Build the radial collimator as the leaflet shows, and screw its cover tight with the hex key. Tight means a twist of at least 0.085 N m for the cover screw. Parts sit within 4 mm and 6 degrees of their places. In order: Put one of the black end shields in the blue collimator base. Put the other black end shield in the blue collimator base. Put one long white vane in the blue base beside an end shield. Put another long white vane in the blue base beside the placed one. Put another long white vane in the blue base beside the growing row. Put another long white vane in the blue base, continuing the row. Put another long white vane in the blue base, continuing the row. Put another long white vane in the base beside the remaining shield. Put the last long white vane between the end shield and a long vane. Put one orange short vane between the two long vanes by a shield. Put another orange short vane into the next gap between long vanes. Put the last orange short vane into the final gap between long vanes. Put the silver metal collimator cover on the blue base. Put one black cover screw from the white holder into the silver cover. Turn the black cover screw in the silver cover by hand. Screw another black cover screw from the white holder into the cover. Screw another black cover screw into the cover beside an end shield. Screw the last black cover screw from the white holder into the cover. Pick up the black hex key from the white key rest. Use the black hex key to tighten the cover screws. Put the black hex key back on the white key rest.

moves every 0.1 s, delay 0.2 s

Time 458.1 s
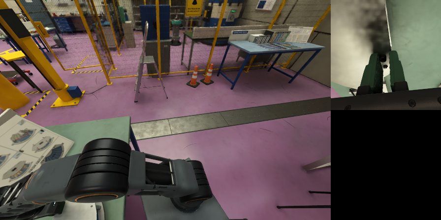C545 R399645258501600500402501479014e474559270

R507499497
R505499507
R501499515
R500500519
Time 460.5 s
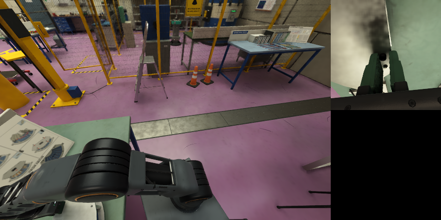C545 R399645259501600500402501479014e474559270

R502496494
hold
hold
R500500501
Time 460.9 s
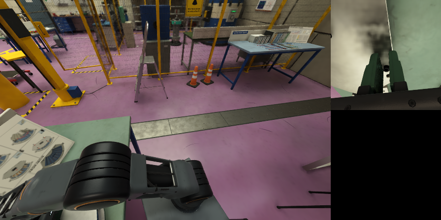C545 R401644255501600500402501479013e476557269

hold
hold
hold
R500492500500508500500
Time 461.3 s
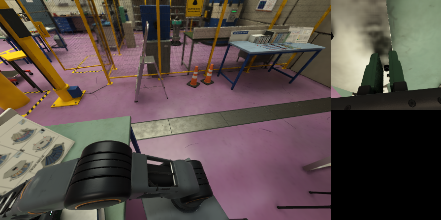C545 R401644255500600500402500479013e476557269

R500485503500517500505
R499484515500526501500
R499488530500533500500
R498492542500536500500
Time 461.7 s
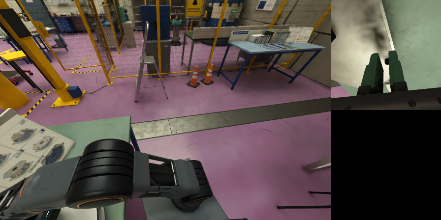C545 R401639258500600500400500502013e477556271

R498495547500537500500
R498496549500537500500
R498497550500537500500
R499499550500537500500
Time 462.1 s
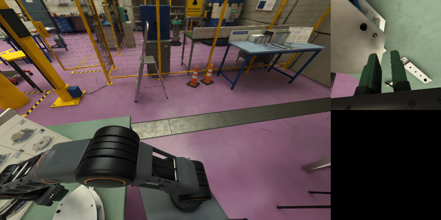C545 R399636277500600500416500555018e478555278

R499503549500537500500
R498507548500536500500
R497511548500535500500
R498515547500534500500
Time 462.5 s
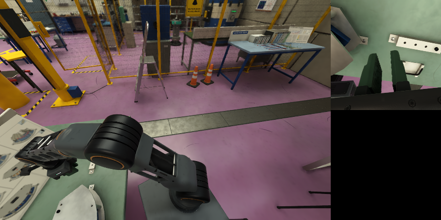C545 R398638298500600500458500591018e476556287

R498518546501534501500
R498519545501533501500
R499520543500532500500
R499523534500525500500
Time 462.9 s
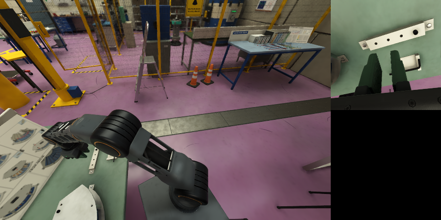C545 R397645318500600500509500600018e472562296

R499525522500517500500
R499524511500509500500
R500521505
R500512502
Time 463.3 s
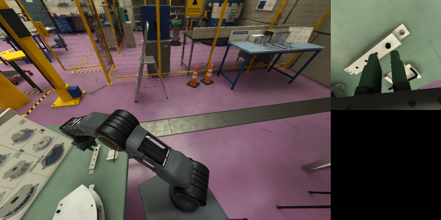C545 R397655329500600499536500593018e468570302

R500504500
hold
hold
R500505500
R500510500
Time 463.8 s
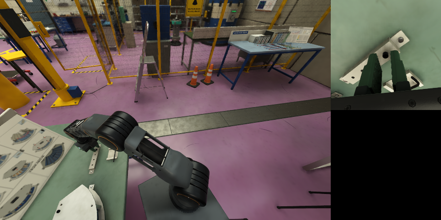C545 R397659330500600500536500593018e467571303

R500512500
R500509500501500501482
R501505500
R500501499500500500500
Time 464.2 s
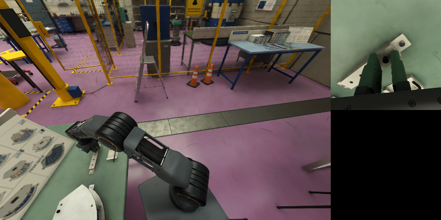C545 R397663330500600500536500593018e466573303

R500500500
hold
hold
R500498500
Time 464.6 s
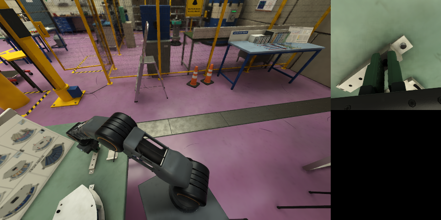C545 R397663330500600500536500593009e466573303

R500488500
R501477499500498500500
R502473496500487500500
R503474493500475500500
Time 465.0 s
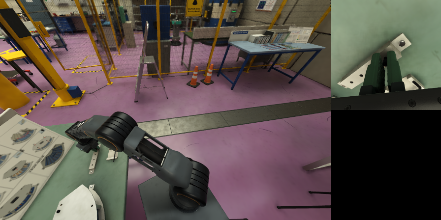C545 R397658329500600500535500594009e468570302

R505473491500463499500
R506471488500455499500
R508472485500452500500
R509475482500452500500
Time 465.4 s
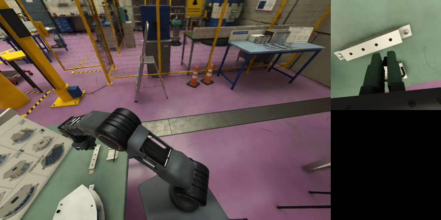C545 R399646325500600500484500599009e472563299

R512480477500451499500
R515485471500451499500
R518492465500451500500
R520497461500451500500
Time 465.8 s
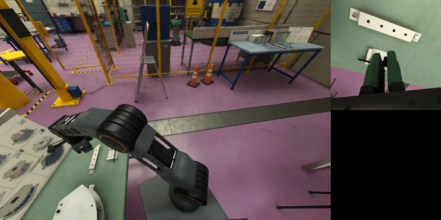C545 R404637315500600500422500562009e479555293

R520499459500451500500
R521499459500451499500
R522500459500452499500
R521500459500452500500
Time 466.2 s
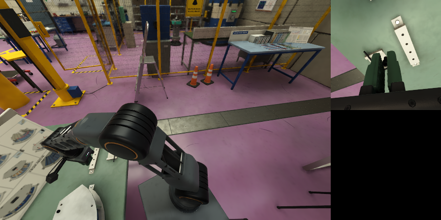C545 R413637298500600500400500493009e488548286

R521500459500451500500
R521499459500451500500
R521499458500451499500
R521500459500452499500
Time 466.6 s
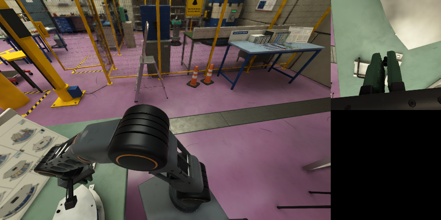C545 R423637280500600500431500428009e496544279

R519501464500457500500
R515502471499464500500
R509506481499476499500
R505511490500489499500
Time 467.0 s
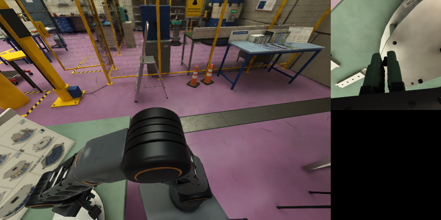C545 R431637265500600500488500401009e501541275

R502508496500496500500
hold
R500500501
hold
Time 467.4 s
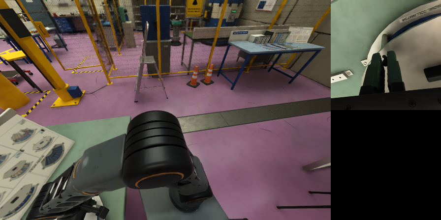C545 R432640262500600500499500400009e500542274

hold
R499501501
R498503501
R497504502
R497504502
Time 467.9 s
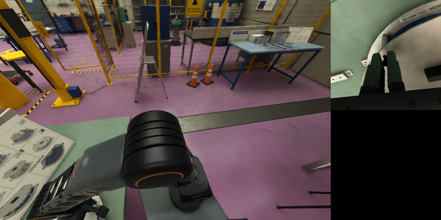C545 R432640262500600500499500400009e500542274

R497504502
R498504501
R499503500
R500503500
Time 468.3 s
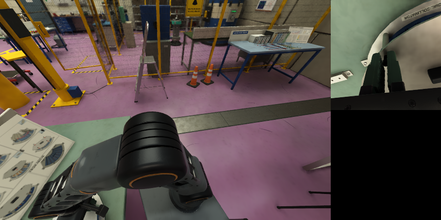C545 R431642263500600500498500400009e498543274

R500504500
R500504500
R500504500
R500504500
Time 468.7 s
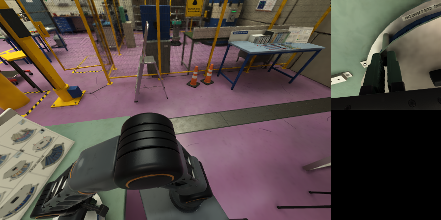C545 R431644263500600500499500400009e497543274

R500500500
hold
hold
hold
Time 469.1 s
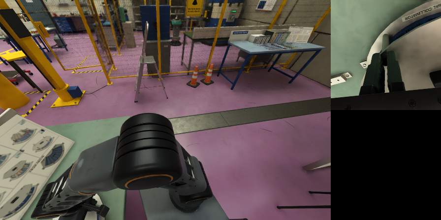C545 R431644263500600500499500400008e497543274

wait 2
R500500501500525500500
R500500501500550500500
R500500501500559500500
R500500500500559500500
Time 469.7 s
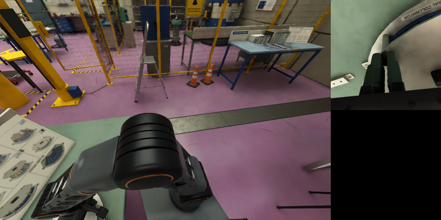C545 R431644263500600500473500404008e497543274

R500500500500559500500
R499500500499556501510
R499500500499535501504
R500500500500512500500
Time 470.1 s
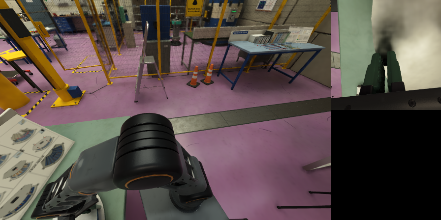C545 R431644263500600500409500460008e497543274

R502502501
R505503502
R503502508
R500501513
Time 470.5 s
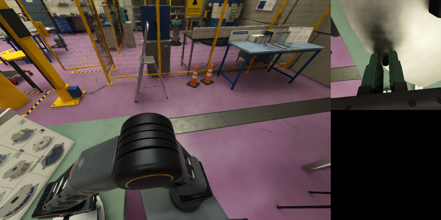C545 R431645263500600500402500479013e498543274

R495501510
R492500502
R494500492
R498500486
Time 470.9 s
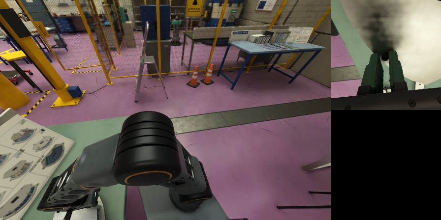C545 R429645266500600500402500479013e496544275

R499500481
R500499482
R503499489
R507499497
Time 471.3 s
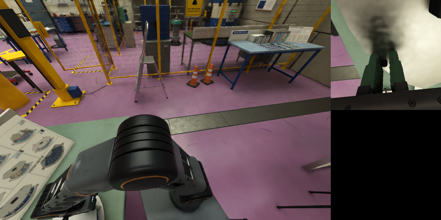C545 R430645261501600500402501479014e495544273

R505499507
R501499515
R500500518
R499500518
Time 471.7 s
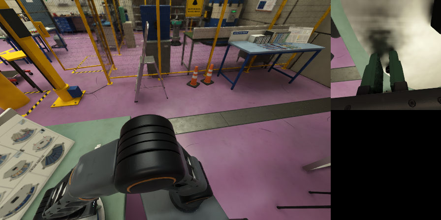C545 R432645262500600500402500479013e498543274

R495500511
R492500503
R494500492
R498500485
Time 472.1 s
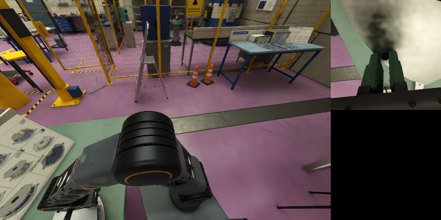C545 R429645267500600500402500479013e496544275

R499500481
R500500482
R503499489
R507499497
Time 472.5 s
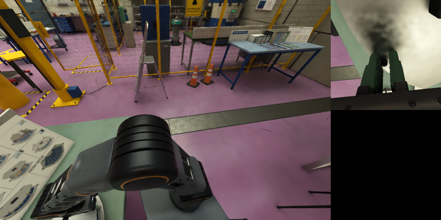C545 R430645261501600500402501479014e495544273

R505499507
R501500515
R500500519
R499500518
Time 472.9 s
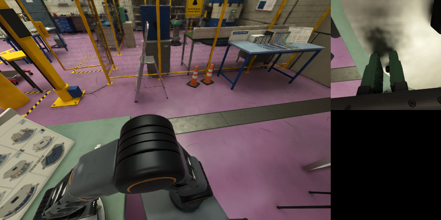C545 R432645262500600500402500479013e498543274

R495500510
R492500502
R494500493
R498500486
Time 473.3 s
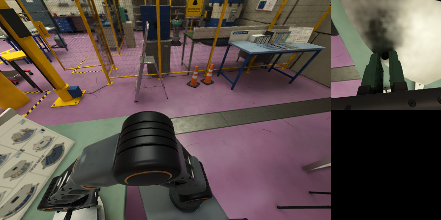C545 R429645266500600500402500479013e496544275

R499500482
R500499481
R503499488
R507499497
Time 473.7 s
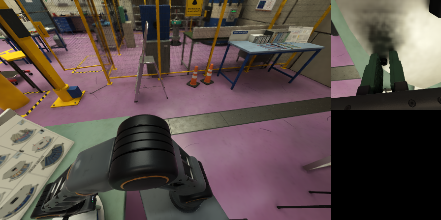C545 R430645261501600501402501479014e495544273

R505499507
R501500515
R500500519
R499500518
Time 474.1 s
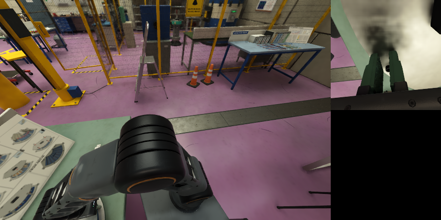C545 R432645261500600500402500479013e498543274

R495500513
R492500505
R494500493
R498500485
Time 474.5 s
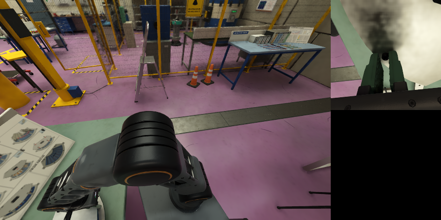C545 R430645266500600499402500479012e496544275

R499500481
R499499482
R500497488
R502496494
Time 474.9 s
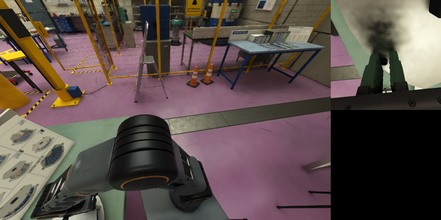C545 R430645261501600500402501479014e495544273

R501496496
hold
R500500501
hold
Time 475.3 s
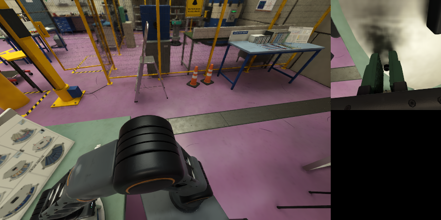C545 R431644259500600500402500479013e497543273

hold
hold
R501487500499506499500
R501476502499513497511
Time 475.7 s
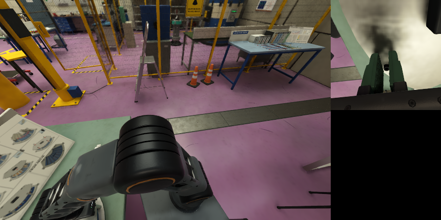C545 R431644260500600500402500479012e497543273

R501475507499520494500
R500481514499525492500
R499488523498531490500
R500494530498536488500
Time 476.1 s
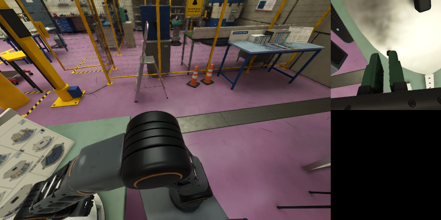C545 R432634263508600497401508507012e500542275

R500497534498539487500
R500497534498539487500
R500497533499538486500
R500497533499538485500
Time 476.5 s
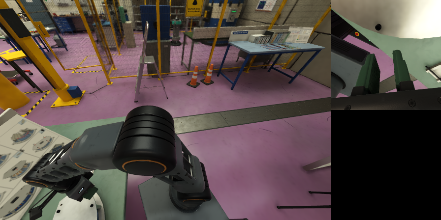C545 R431632276521597486423526558023e495544280

R499497534499538484500
R499497534499537483500
R499499533499537483500
R498502532498537483500
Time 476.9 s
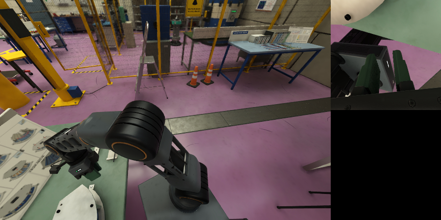C545 R431630291532590469474540588023e488548289

R499506530497535481500
R499509529496533477500
R498512527495532476500
R498515527495532476500
